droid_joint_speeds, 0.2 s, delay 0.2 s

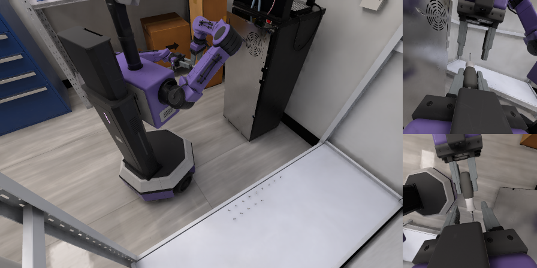R joints 142 26 55 104 -17 -77 -13, 441 -35 721, 0 23 -97, 100 1 0, 52. L joints 50 57 118 116 -15 -43 -74, 441 16 680, 0 -100 0, -100 0 0, 29. Torso joints 364. Base. Camera -403 -727 1312, 51 41 -76, 60 -80 -3

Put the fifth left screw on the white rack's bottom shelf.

[-0.05, -0.01, -0.03, 0.02, -0.05, 0.10, -0.03, 0.45, 0.00, 0.00, 0.00, 0.00, 0.00, 0.00, 0.00, 0.79, 0.000, 0.000, 0.000, 0.00]
